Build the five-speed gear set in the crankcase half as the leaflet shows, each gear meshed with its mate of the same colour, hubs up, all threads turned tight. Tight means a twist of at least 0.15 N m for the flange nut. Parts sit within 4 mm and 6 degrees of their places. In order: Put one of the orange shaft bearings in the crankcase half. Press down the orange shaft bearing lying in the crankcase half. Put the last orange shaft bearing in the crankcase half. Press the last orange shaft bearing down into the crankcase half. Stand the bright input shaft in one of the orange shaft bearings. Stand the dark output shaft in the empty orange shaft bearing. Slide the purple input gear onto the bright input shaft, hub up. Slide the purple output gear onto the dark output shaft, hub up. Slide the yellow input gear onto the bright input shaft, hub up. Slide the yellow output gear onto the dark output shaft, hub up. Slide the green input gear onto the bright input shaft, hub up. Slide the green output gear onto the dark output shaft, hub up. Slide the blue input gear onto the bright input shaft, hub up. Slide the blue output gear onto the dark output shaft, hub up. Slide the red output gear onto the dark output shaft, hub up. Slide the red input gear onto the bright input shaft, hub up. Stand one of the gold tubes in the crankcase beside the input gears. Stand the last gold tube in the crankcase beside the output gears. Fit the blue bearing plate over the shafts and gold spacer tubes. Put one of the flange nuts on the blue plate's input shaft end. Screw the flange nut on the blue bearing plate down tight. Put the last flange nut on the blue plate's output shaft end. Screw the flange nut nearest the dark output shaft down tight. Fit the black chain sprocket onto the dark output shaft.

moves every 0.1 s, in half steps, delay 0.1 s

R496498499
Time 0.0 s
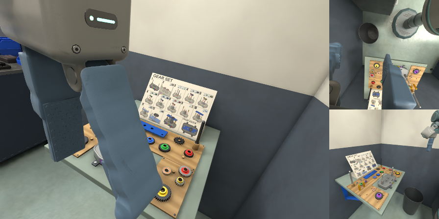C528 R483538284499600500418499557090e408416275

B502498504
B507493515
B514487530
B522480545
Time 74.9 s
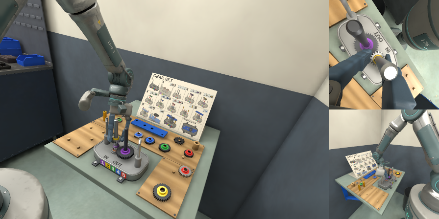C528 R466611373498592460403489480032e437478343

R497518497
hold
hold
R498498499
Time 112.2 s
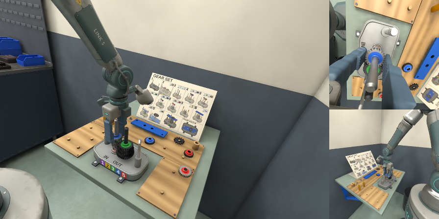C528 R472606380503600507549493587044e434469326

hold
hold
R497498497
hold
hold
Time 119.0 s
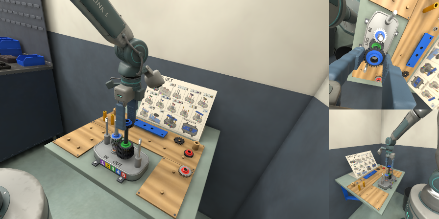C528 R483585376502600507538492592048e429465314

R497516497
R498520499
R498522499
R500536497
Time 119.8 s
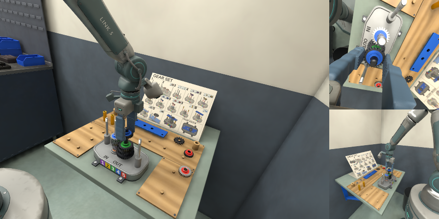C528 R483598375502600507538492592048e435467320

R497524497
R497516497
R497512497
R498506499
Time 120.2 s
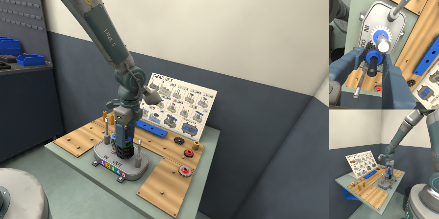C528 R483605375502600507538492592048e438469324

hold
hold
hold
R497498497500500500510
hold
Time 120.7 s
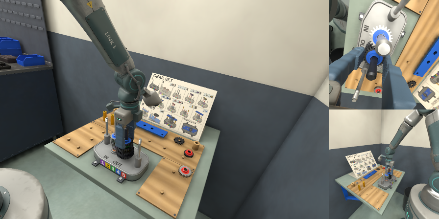C528 R483606375502600507538492592048e439470324

hold
hold
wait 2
R499496502
R500490503
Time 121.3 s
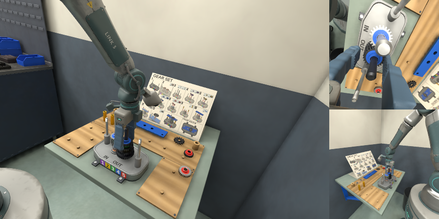C528 R483606375502600507538492592058e439470324

R502466504
R502436501500498500500
R509412502500492500500
R520406504500486500497
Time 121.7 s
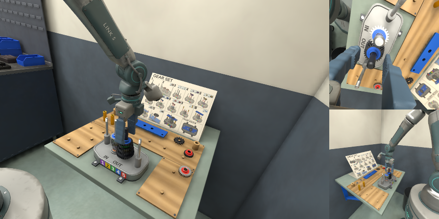C528 R484598376502600507537493593058e436468322

R539424510500478500500
R552450514500470500500
R559482517500464500500
R561502516500462500500
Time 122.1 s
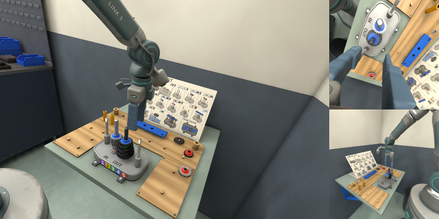C528 R492584379501600508521492598055e434467318

R561516516500462500500
R559524515500464500500
R559532517501464498500
R561536516501464498500
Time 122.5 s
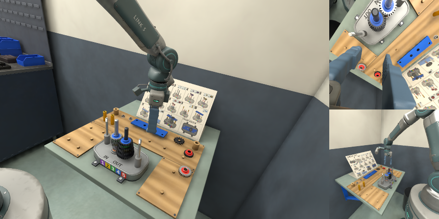C528 R505589383498600507494493600055e444472324

R561540516501464498500
R559544515501464498500
R559546515501464498500
R559548515501464498500
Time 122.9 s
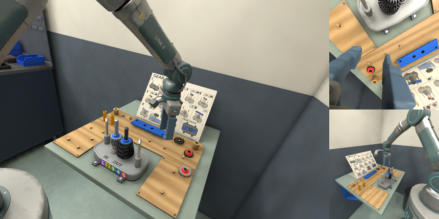C528 R518598386496600507469492595055e456480331

R559548517501464498500
R561550516501464498500
R561552516500464497500
R559552515500464497500
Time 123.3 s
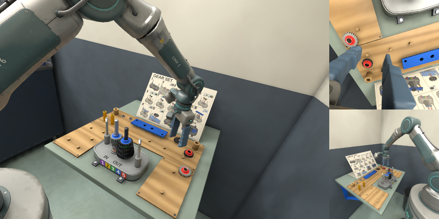C528 R530608390494600506445491583055e468491337

R559552517501464498500
R558548516501466498500
R549542511501470498500
R537530509501478498500
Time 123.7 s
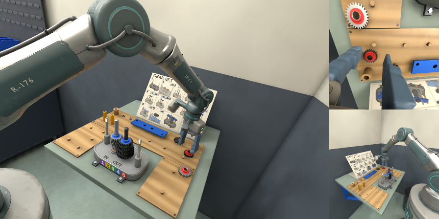C528 R543619393493600505426492567055e478505342

R520514504501488498500
hold
hold
hold
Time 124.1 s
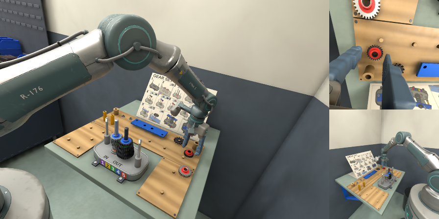C528 R547622394493600505421492561055e482511344

R498498499500500500500
hold
hold
R496514499
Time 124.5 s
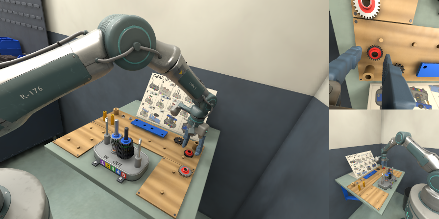C528 R547623394493600505421492561055e482511344

R496530499
R497538497
R498528499
R500512497
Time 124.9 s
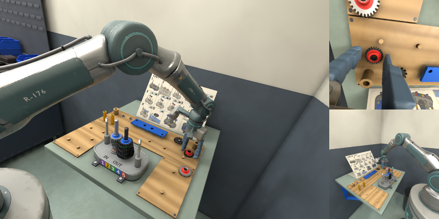C528 R547629394493600504421491561055e484514345

R501502496
hold
hold
R498496499500500500476
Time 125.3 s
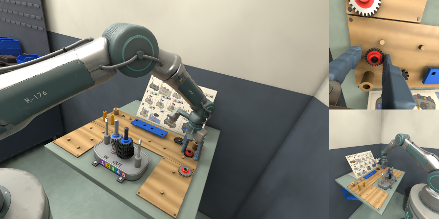C528 R547630394493600505421491561055e484515345

hold
hold
hold
hold
hold
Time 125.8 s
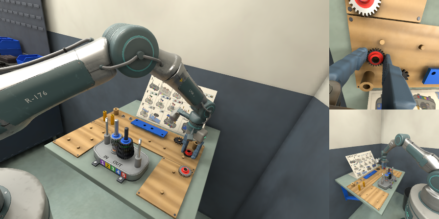C528 R547630394493600504421491561042e484515345

hold
hold
R493464496500498500500
R485432492500494500500
R465404485501482498500
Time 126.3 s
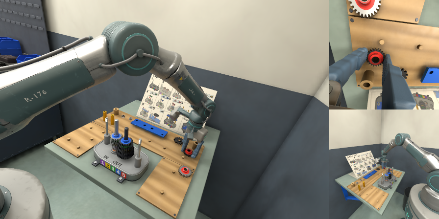C528 R547626394493600505421491560042e484514345

R445404478500472500500
R433410473500464500500
R427422471499462502500
R426432469499460502500
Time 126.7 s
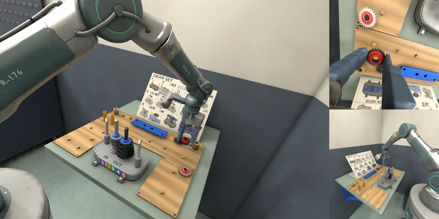C528 R536608390493600504410492543042e474498340

R426440469499460502500
R426446469499460502500
R426450469497460500500
R424454471497460500500
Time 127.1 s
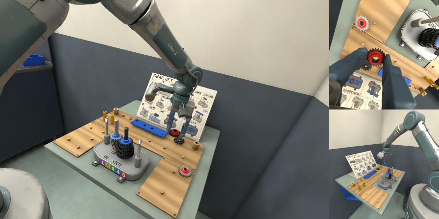C528 R521597384492600502402492516042e463485334

R424460468499460502500
R426464469499460502500
R426466469499462502500
R426470469499462502500
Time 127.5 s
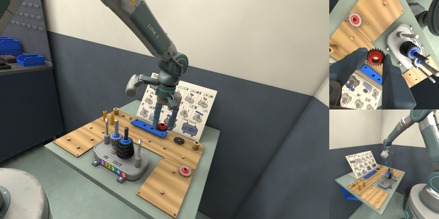C528 R506589378492600499401492488042e451476328

R426474469499460502500
R426478469499460502500
R427482471500460500500
R427488471500462500500
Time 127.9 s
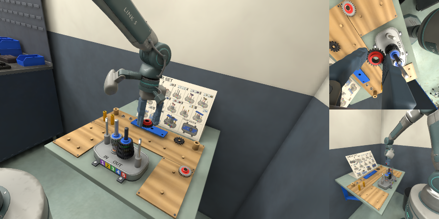C528 R492585372492600496408491461042e440469321

R427494471499462502500
R437500474499468502500
R452504479499474502500
R472504486500486500500
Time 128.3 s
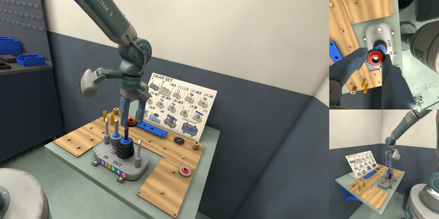C528 R478585367493600494421491440042e430465315

R488500495
R497496500500500500500
R498496499
hold
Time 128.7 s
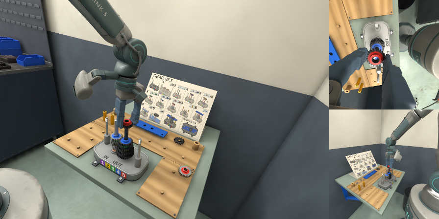C528 R476585366493600493423491436042e429464314

hold
R498506499
R500518500
R498526499
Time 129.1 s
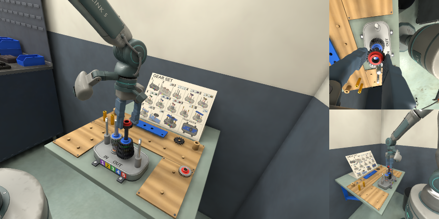C528 R476587366493600493423491436042e429465314

R498528499
R497542497
R498556499
R498552499
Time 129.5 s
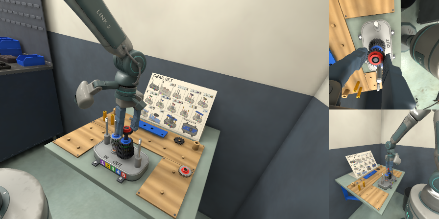C528 R476595366493600493423491437042e432466318

R498536499
R497516497
hold
hold
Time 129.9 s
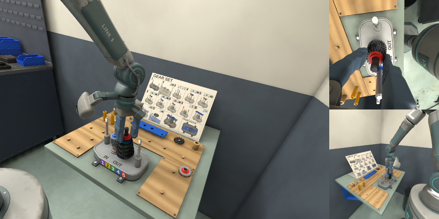C528 R476601366494600494423491437042e436468322

hold
R498498499500500500510
hold
hold
hold
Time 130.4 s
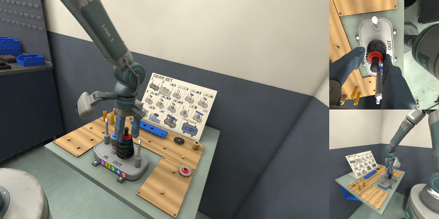C528 R476601366493600493423491437052e436468322

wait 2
R495496496
R494490495
R494462495
R500432494
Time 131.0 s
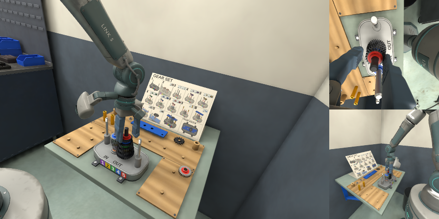C528 R476601366493600493423491437052e436468321

R518410495500498500500
R536408492500496500511
R567432490500494500500
R591464487500492500500
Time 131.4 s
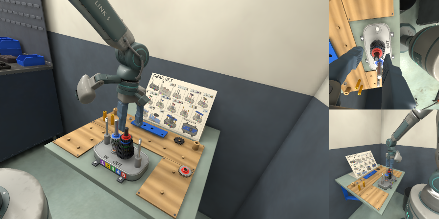C528 R480585365494600494424491435052e430465314

R607502485500490500500
R608528483500490500500
R602546483498490499500
R597556484500490497500
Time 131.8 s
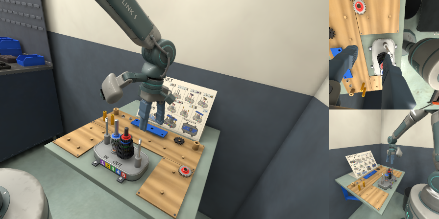C528 R500584363493600494429491431063e441468317

R593564486500490497500
R591568484500492497500
R587574486500492497500
R583578488501492496500
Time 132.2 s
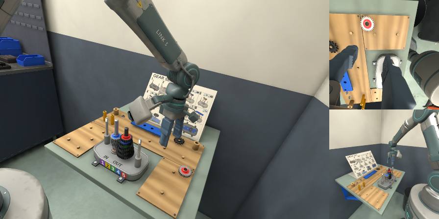C528 R519596360493600493433490426063e457477323

R574584488501492496500
R569586488500494497500
R550582491500496497500
R532568494
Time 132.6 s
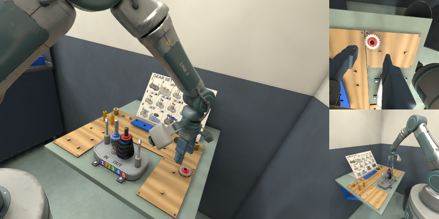C528 R535613358494600493437491423063e472489327

R511538496501498498500
R503512497
hold
hold
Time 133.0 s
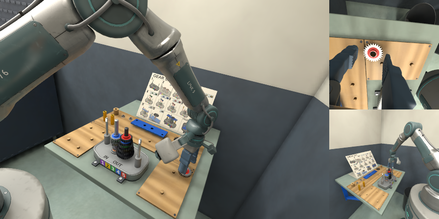C528 R539622357495600493438491422063e478495329

hold
R497516500
R497532500
R496538499
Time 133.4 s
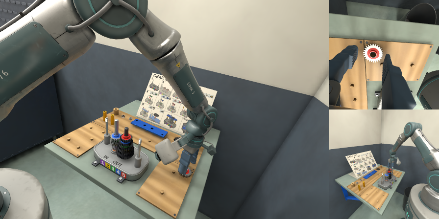C528 R539624357495600493438492422063e479496329

R497528497
R498514499
R499504502
R500498503
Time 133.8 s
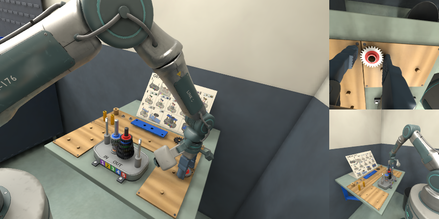C528 R539630357495600493438492422063e481499330

hold
hold
R497496497501500498476
hold
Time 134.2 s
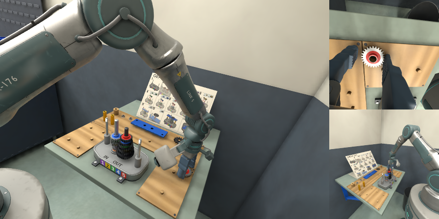C528 R540630358495600493438492422063e481500330

hold
hold
hold
hold
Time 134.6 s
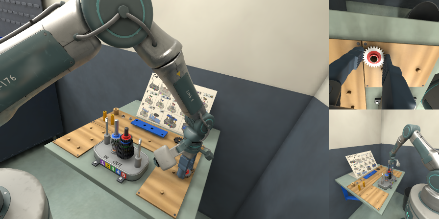C528 R539630358496600494438492422050e481499330

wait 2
R498468499
R493438499
R480410501
R466402502
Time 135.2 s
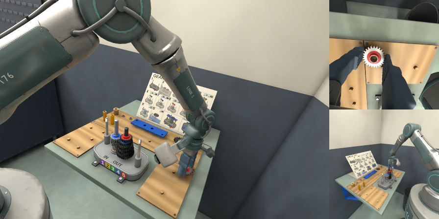C528 R539624358495600494438492422050e479496329

R452402506
R441408509
R430418510
R421424511
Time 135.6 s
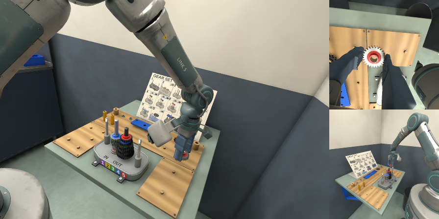C528 R531606359496600494438493422050e466484326

R416432511
R412438513
R409444513
R405450515
